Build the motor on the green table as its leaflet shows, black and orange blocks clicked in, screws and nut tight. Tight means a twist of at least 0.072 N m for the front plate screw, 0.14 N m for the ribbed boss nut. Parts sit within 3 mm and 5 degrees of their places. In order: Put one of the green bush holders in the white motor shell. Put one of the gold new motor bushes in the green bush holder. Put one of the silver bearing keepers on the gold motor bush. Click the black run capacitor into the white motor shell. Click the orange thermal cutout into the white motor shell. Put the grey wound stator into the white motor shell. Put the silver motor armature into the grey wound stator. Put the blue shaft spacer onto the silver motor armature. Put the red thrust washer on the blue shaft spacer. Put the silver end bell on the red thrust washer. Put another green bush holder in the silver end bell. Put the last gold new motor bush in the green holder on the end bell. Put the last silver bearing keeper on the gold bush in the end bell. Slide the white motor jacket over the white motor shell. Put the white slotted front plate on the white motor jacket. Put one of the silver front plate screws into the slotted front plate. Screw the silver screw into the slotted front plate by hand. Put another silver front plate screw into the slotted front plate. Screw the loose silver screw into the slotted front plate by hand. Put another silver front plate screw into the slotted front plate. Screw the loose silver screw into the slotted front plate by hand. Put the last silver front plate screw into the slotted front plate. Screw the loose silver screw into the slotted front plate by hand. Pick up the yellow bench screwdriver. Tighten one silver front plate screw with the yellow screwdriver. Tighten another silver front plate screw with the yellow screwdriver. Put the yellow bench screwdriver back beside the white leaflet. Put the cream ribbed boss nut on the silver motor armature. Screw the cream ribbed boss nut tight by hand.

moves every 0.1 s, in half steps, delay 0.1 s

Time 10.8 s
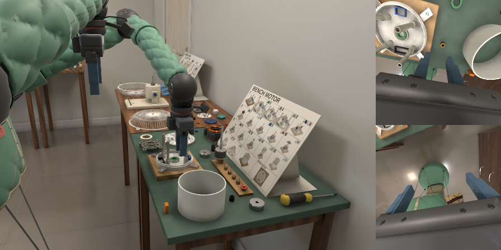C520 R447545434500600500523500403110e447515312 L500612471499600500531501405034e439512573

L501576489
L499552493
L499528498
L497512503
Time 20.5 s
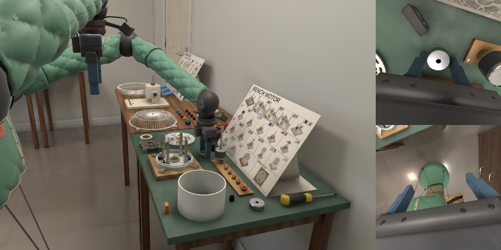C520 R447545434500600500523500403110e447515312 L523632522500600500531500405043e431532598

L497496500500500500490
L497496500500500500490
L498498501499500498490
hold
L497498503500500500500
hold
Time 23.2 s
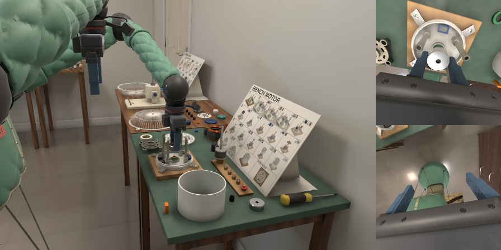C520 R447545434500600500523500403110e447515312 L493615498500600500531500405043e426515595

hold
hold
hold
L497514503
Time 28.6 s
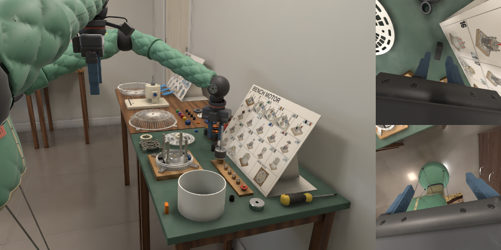C520 R447545434500600500523500403110e447515312 L533620537500600500589500455032e429525598

L498498501
hold
hold
L498512501
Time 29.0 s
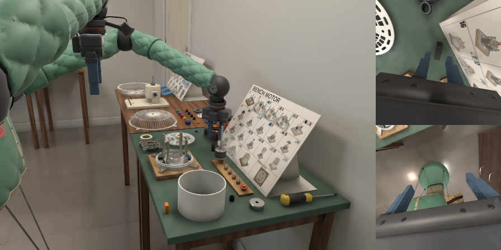C520 R447545434500600500523500403110e447515312 L534621537500600500589500455032e429526598

L497528503
L497538503500498500500
L498534501
L498522501e516518488
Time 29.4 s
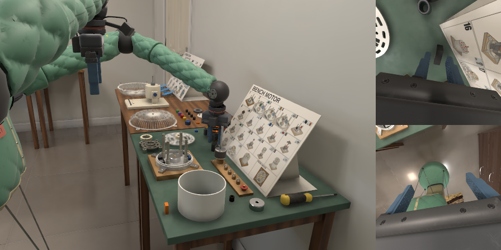C520 R447545434500600500523500403110e447515312 L534628537500600500590500456032e430529598

L498510501
hold
hold
L497498503500500500468
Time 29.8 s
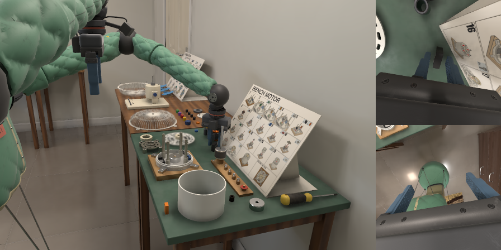C520 R447545434500600500523500403110e447515312 L534629537500600500590500456032e431529598

hold
hold
hold
hold
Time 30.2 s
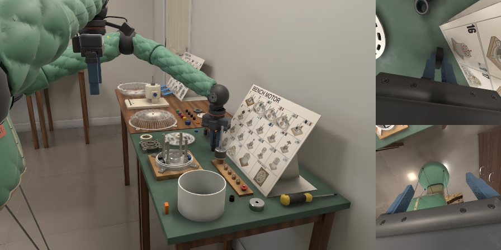C520 R447545434500600500523500403110e447515312 L534629537500600500590500456013e431529598

hold
L497478500
L497458500499502498500
L496446498499516498500
L493448498500530500500
L490450495500536500500e500490494
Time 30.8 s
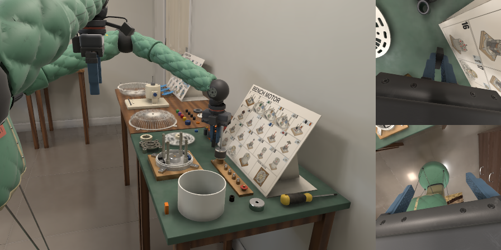C520 R447545434500600500523500403110e447515312 L533622537500600500586500449013e428527599

L485454492500538500500e502494496
L478456484500538500500e499494498
L473460481500538500500
L470462478500540500500
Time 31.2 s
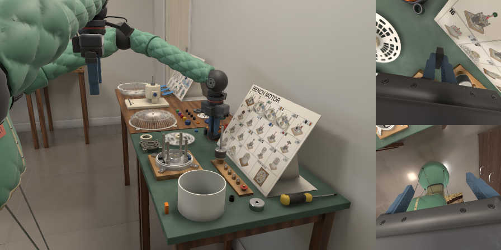C520 R447545434500600500523500403110e447515312 L530613534500600500569500428013e426523600

L467470478501538502500
L469470477500538500500
L468470475500540500500e500500500
L466470476498538501500e499496498
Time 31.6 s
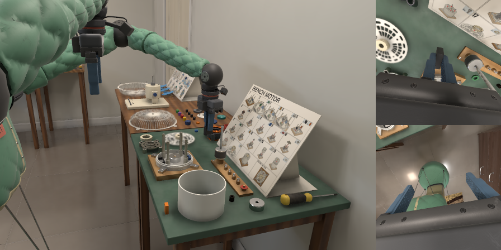C520 R447545434500600500523500403110e447515312 L524607529501600500547500412013e423521602

L465470475498538501500e500496497
L468470475500538500500e502500499
L468472475500540500500e502500499
L466472476500538500500
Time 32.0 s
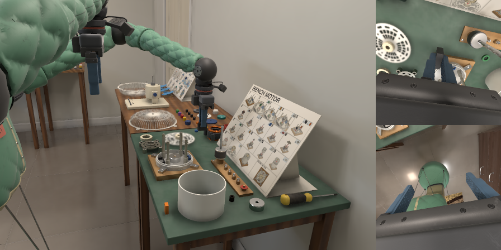C520 R447545434500600500523500403110e447515312 L518601524500600500520500402013e421519603

L466472476500538500500
L465474475500538500500
L464476473500538500500
L464480473500538500500e505500496
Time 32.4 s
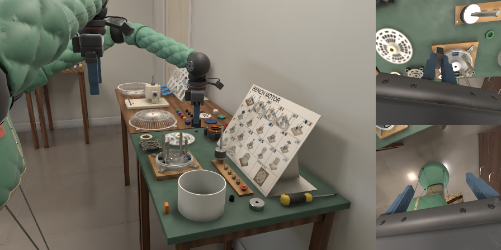C520 R447545434500600500523500403110e447515312 L511596519500600500493500400013e419518604

L462482472498538501500e506500495
L461484470498538501500
L462488472500538500500
L462492472500538500500
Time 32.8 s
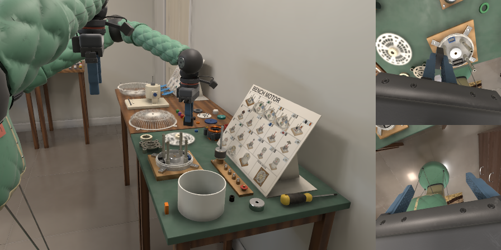C520 R447545434500600500523500403110e447515312 L504593512500600500465500406013e419517605

L461494470500538500500
L460496469500538500500e509508495
L461496470500538500500e509504492
L461496470500538500500e510508494
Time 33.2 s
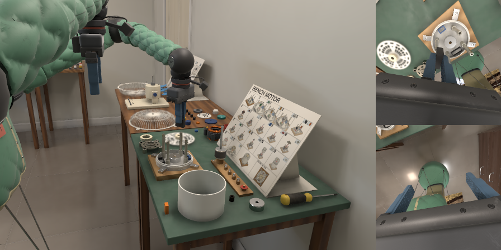C520 R447545434500600500523500403110e447515312 L496592506500600500441500419013e419517604

L458496470500540500500e510508494
L461498473498538501500e510510494
L462498472498538501500
L462504472500538500500
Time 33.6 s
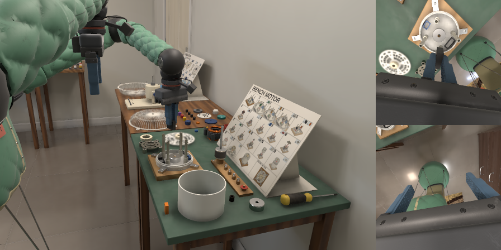C520 R447545434500600500523500403110e447515312 L488592500500600500421500438013e419518604

L462512472500540500500
L472526480500538500500
L481538487500536500500e520530496
L492552497500522500500e520532496
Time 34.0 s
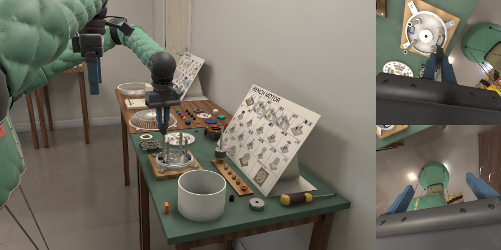C520 R447545434500600500523500403110e447515312 L482596495500600500407500462013e422521603

L494564500e522536494
L497564503e520538496
L498550501e517532496
L498534501e514526495
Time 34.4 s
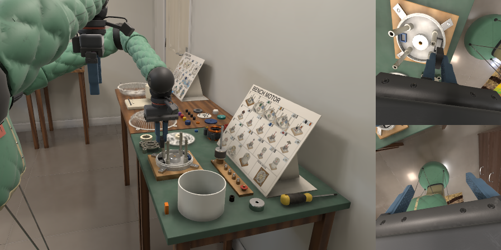C520 R447545434500600500523500403110e447515312 L482609494500600500405500469013e425527603

L498520501e510518496
hold
L497500503
hold
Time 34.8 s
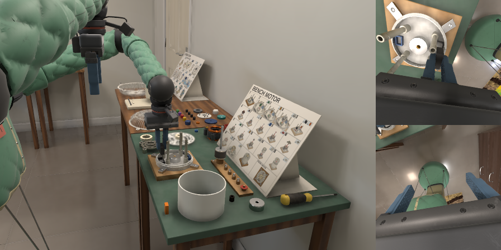C520 R447545434500600500523500403110e447515312 L482613494500600500405500469013e425528603

hold
L497516500
L497532500500502500500
L496534501
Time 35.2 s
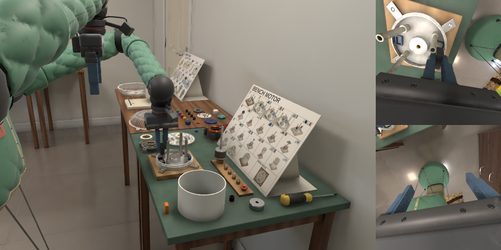C520 R447545434500600500523500403110e447515312 L482616494500600500405500469013e426530603

L497524503
L498516501
L497514500
L498514501
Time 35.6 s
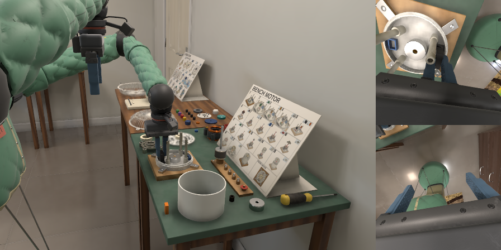C520 R447545434500600500523500403110e447515312 L482621494500600500405500469013e427533603

L498514501
hold
L497510503
hold
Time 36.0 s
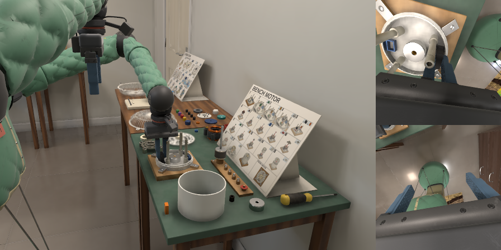C520 R447545434500600500523500403110e447515312 L482623494500600500405500469013e427534603

hold
L498506501e508504493
L498512501e509506492
hold
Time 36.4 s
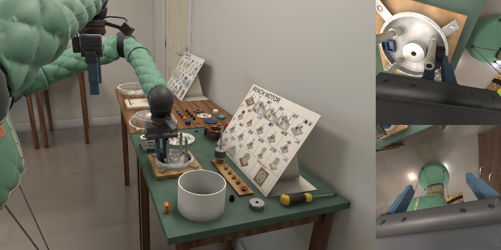C520 R447545434500600500523500403110e447515312 L482623494500600500405500469013e428533603

hold
hold
hold
L497508503
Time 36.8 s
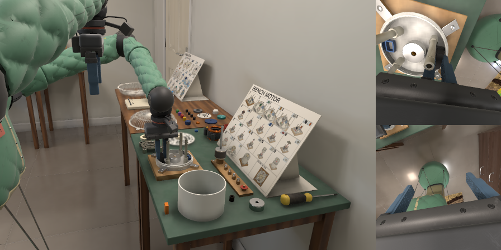C520 R447545434500600500523500403110e447515312 L482623494500600500405500469013e428533603

L497504503
L498500501
L498496501
hold
hold
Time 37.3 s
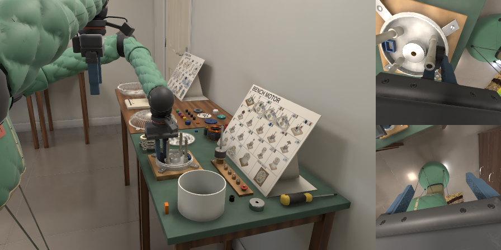C520 R447545434500600500523500403110e447515312 L482623494500600500405500469013e427533603

L498496501500500500510
L498496501500500500509
hold
hold
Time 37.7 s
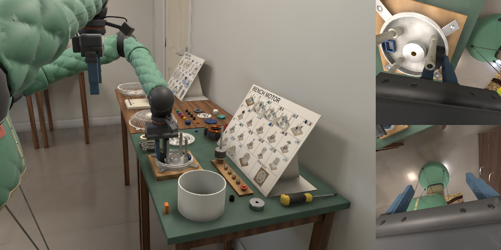C520 R447545434500600500523500403110e447515312 L482623494499600500405499469022e427533603

L496496501
hold
hold
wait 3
L498462501
